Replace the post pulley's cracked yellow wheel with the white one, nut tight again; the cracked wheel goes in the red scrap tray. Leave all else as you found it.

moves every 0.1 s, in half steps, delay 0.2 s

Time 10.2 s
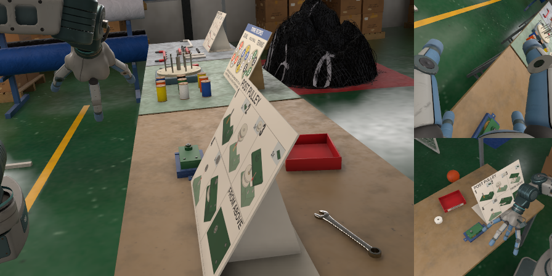C520 R424550514477563574596502527160t500407658i593500658m500593658r407500658e391500428

hold
R500496500
R500484500e500484500
R500466500e500466500
R500452500e500456500
R500448500e500456500
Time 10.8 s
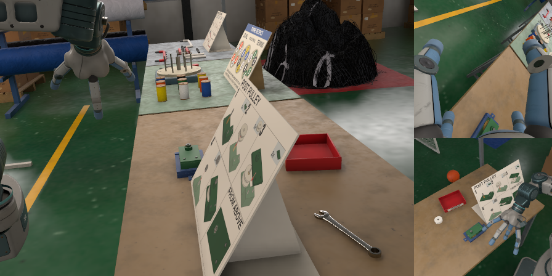C520 R424547514477563574596502527160t500407658i593500658m500593658r407500658e391497428

R500450500e500456500
R500454500e500456500
R500458500e500456500
R500458500e500456500
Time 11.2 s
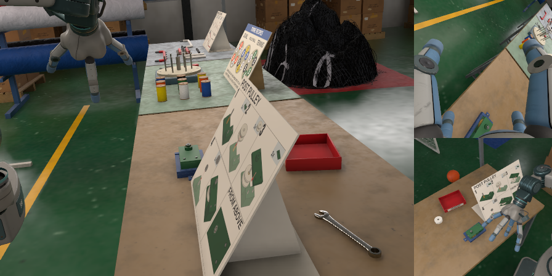C520 R424536514477563574596502527160t500407658i593500658m500593658r407500658e391487428

R500458500e500456500
R500464500e500456500
R500480500e500466500
hold
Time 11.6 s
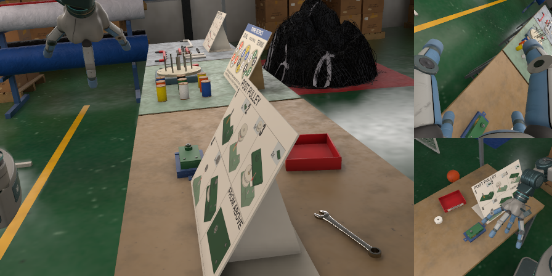C520 R424528514477563574596502527160t500407658i593500658m500593658r407500658e391478428

hold
hold
hold
R500498500
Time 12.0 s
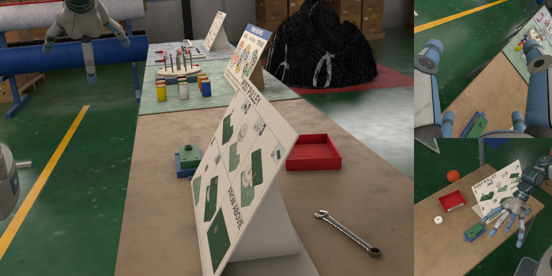C520 R424527514477563574596502527160t500407658i593500658m500593658r407500658e390476428

B503500499
B513500495
B527500489
B540499483
B550499479
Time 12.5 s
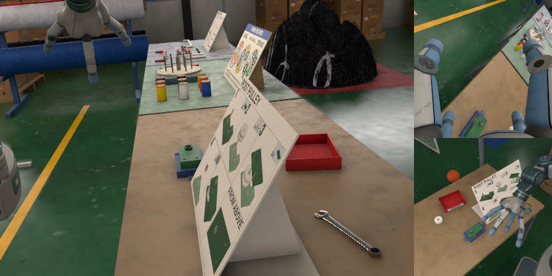C520 R427526515478563574596502526160t500407658i593500658m500593658r407500658e395476430

B557499478
R503500500 B560499478
B559499476
B554499478
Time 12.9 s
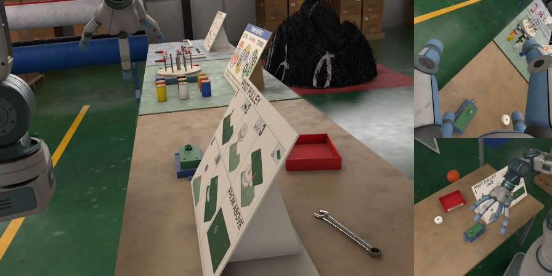C520 R453527518483563576598502520160t500407658i593500658m500593658r407500658e416476436

B546499482
B534499487
B521500492
R494498499
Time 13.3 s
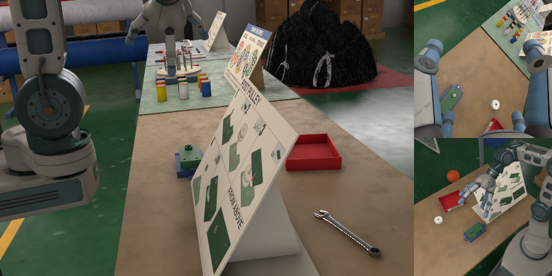C520 R478527520487563577599502514160t500407658i593500658m500593658r407500658e434476440

hold
hold
hold
hold
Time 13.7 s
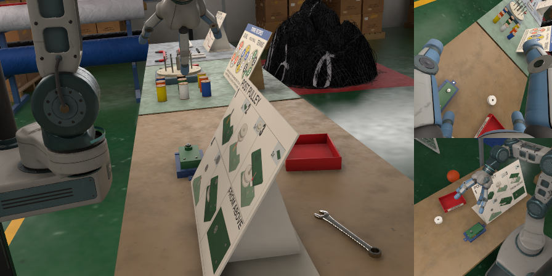C520 R481527520488563577599502514160t500407658i593500658m500593658r407500658e435476440

Ri503500499r497500499
Ri512500494r488500494
Ri519500490r481500490
Ri521500488r479500488
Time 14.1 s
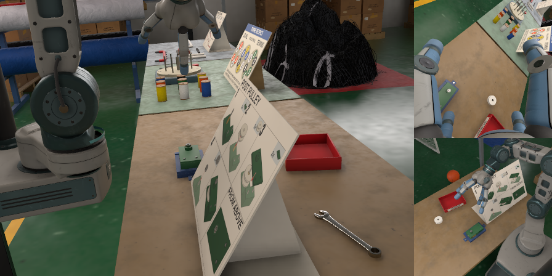C520 R481527520488563577599502513160t500407658i594500657m500593658r406500657e435476440

Ri518500488r482500488
Ri513500490r487500490
Ri508500493r492500493
Ri506500495r494500495
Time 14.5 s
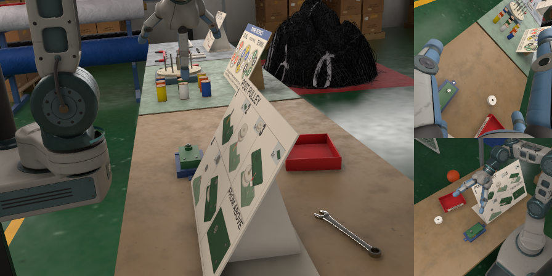C520 R481527520488563577599502513160t500407658i617500645m500593658r383500645e435476440

Rt500502500m500498500
R498508501497506502500t500512500m500488500
R497522500494512505500
R494534502490520507500t500511500m500489500
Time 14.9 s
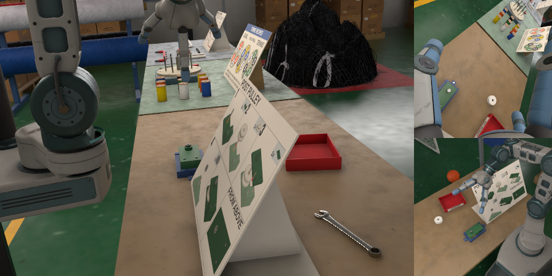C520 R481527520488563577599502513160t500408658i623500639m500592658r377500639e435476440

R494542502487526510500t500511499m500490499
R494546502486528511500t500511500m500489500
R494548502484528512500t500511500m500489500
R494548502483530510500t500512500m500489500
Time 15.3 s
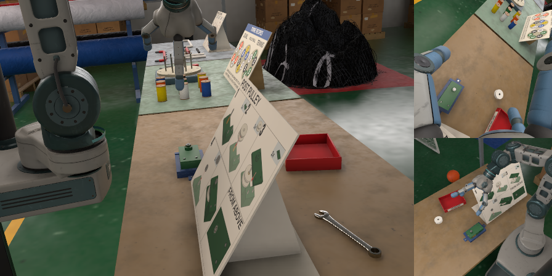C520 R480535520496569573600509497135t500424658i624500638m500578658r376500638e428476438

R493548500483530510500t500512500m500489500
R493548500484530512500t500511500m500489500
R494550502484530512500t500512500m500489500
R494550502484528509500t500512500m500489500
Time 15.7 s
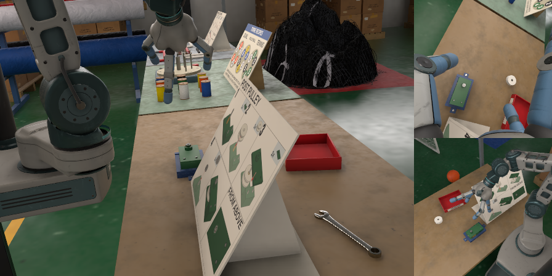C520 R479545520504577564595516475107t500438658i624500638m500565658r376500638e425477436

R494548502484528509500t500512499m500488500
R496548501483530510500t500512488m500488499
R496548501483530510500t500512479m500488490e532494503
R494548502484530509500t500513473m500488481e533488515
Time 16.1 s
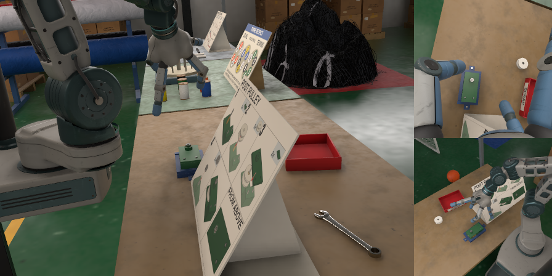C520 R478556520510584553586519453080t500453657i624500638m500552658r376500638e428478435

R494548502486530511500t500511480m500486471
R494548502486528511500t500511489m500488477
R495550504486528511500t500510497m500489486
R494546502486526511500t500506499m500490494
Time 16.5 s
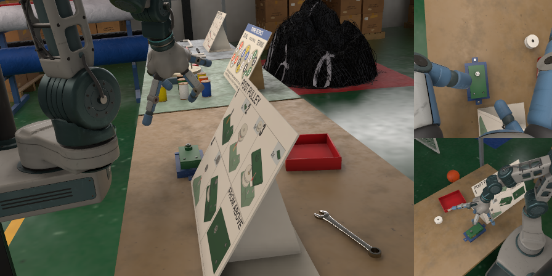C520 R477567520514590541572519433048t500469629i624500638m500536637r376500638e435476440

R494540502487522510500t500505500
R497530502490518507500t500504499m500494499
R498522501492512503500t500503500m500495500
R497510500496506501500t500502499m500497499
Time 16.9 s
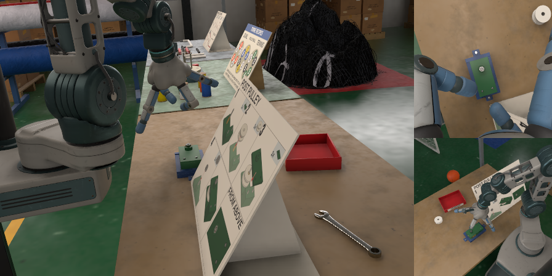C520 R476576521513595529557517420029t500477628i624500638m500525627r376500638e441476448

R500504500t500501500m500499500
Rt500502499m500498498
R500500500t500500501m500499501
hold
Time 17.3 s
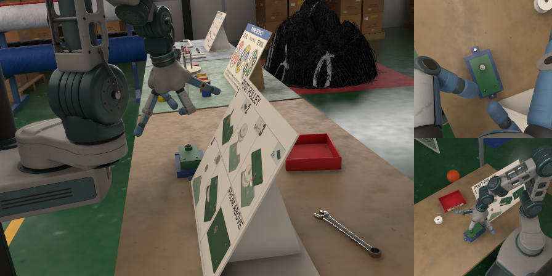C520 R476578521513596526553515417022t500481627i624500638m500521626r376500638e442476449

R500508503497506502500t500499501
R503520508495512506500
R507534512490520510500
R506542515487526510500
R507546517486528511500
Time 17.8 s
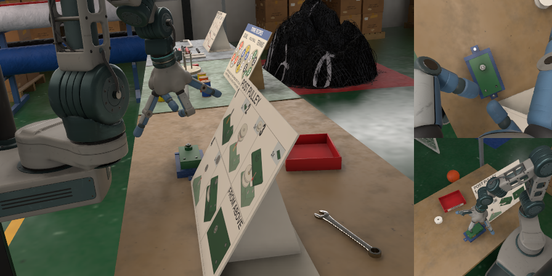C520 R476581521512597522548514413022t500480628i624500638m500521628r376500638e445476455

R509546518484528512500
R509548516485528513500
R507548517486528511500
R505548514487524510500
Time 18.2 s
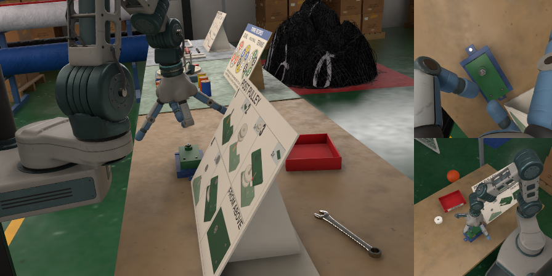C520 R478591525506599509528507404022t500480628i624500638m500521628r376500638e452479471

R504550509490516507500
R504546505495510504500
R501538502
R500524500
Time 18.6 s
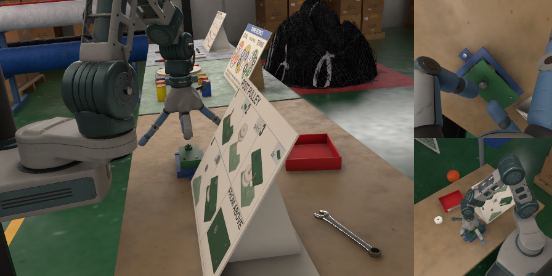C520 R479602527500600500513500401022t500480628i624500638m500521628r376500638e458484484

hold
R500500500
hold
Rt500503500m500497500
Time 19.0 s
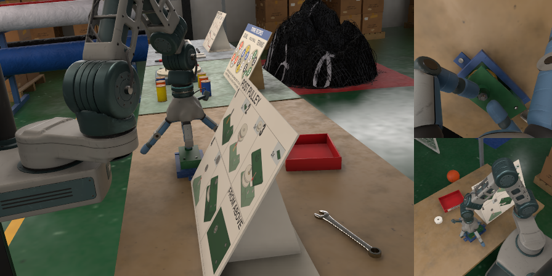C520 R479606527500600500512500401022t500480628i624500638m500521628r376500638e459485486

Rt500505500m500495500
Rt500505500m500495500
Rt500505500m500495500
Rt500505500m500495500e500510493
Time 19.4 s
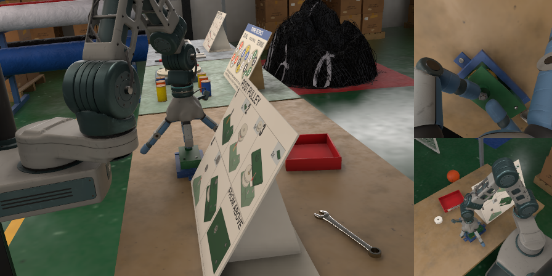C520 R479606527501600500512500401014t500484628i624500638m500517628r376500638e459485486

Rt500505500m500495500
Rt500505500m500495500
Rt500501499m500499499
Rt500501498i499500501m500498497r501500501
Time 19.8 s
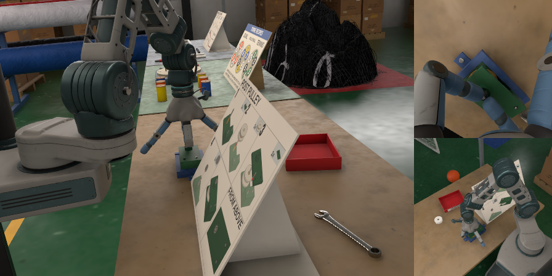C520 R479606527501600500512500401005t500489628i624500638m500512628r376500638e459485485

Rt500501497i496500503m500497496r504500503
Rt500502498i494500505m500496497r506500505
Ri493500506m500497498r506500506
Ri493500505r507500505
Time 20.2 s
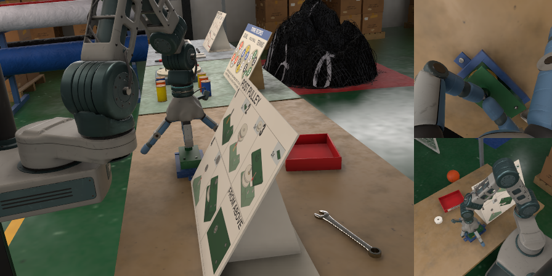C520 R479606527500600500512500401005t500488627i621500641m500512627r379500641e459485485

Ri493500505r507500505
hold
Ri493500504r506500504
R500500500500468500500
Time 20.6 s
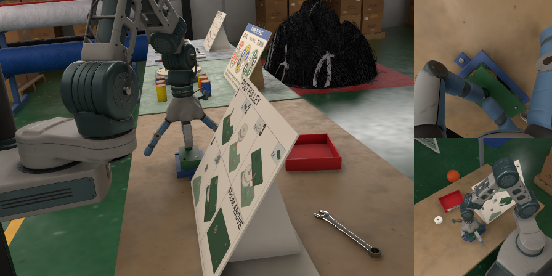C520 R479606527500600500512500401005t500488627i613500647m500512627r387500647e459485485

R500500500500426500500
R500500500500398500500e498502497
R500500500500392500500
R500500500500392500500
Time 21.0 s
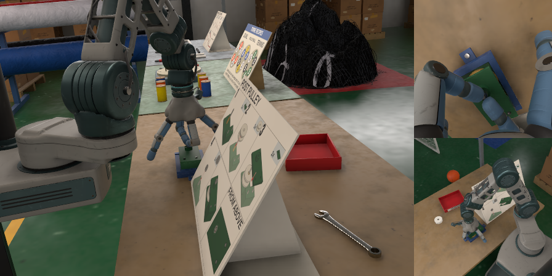C520 R479606527501600500554500416005t500488627i608500650m500512627r391500649e459485485

R500502500498392501500t500503498i499500501r502500501
R500500500498390501500i498500502m500496497r504500502
R500500500500390500500i497500502r506500504
R500502500500392500500i495500503r507500504
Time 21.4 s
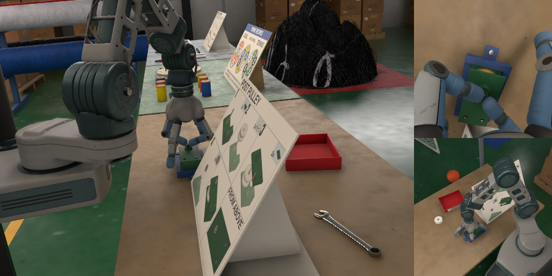C520 R478606527500600500598500480005t500489628i607500650m500512627r393500650e459485485

R501502502500392500500i493500504m500495496r507500504
R501500502500392500500
R501500502500392500500i495500503r504500502
R500502500500392500500
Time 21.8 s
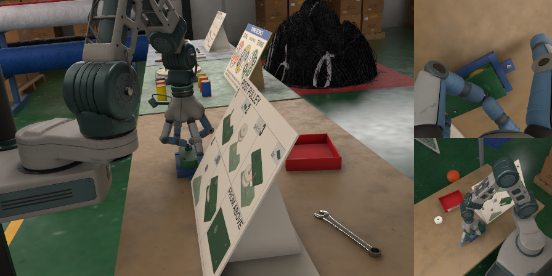C520 R479606527500600501583500556005t500489628i601500654m500512627r400500655e459485485

R500502500500390500500e500504497
R500500500499390498500
R500500500499392498500
R500502500498392501500
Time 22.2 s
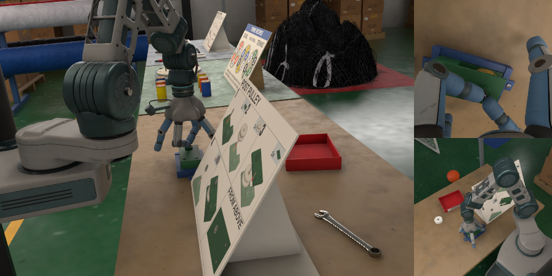C520 R479606527500600501517499598005t500489628i598500656m500512627r402500656e459485485

R500502500500392500500
R500500500500390500500
R500500500499390498500
R500502500499392498500
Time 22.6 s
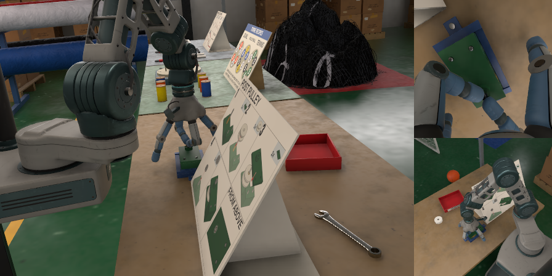C520 R479606527500600500441500581005t500489628i598500656m500512627r402500656e459485485

R500500500500392500500
R500500500500392500500
R500502500500392500500
R500500500500392500500e499504496
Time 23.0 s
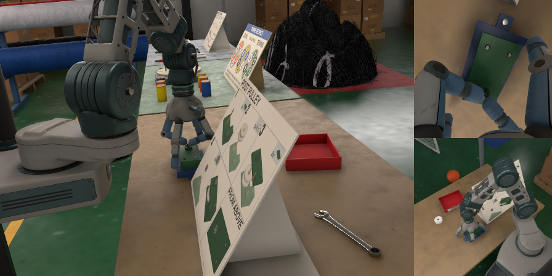C520 R479605527500600500401500515005t500489628i598500656m500512627r402500656e459485485

R500500500500392500500
R500500500502390499500
R500502500500392500500
R500502500500424500500
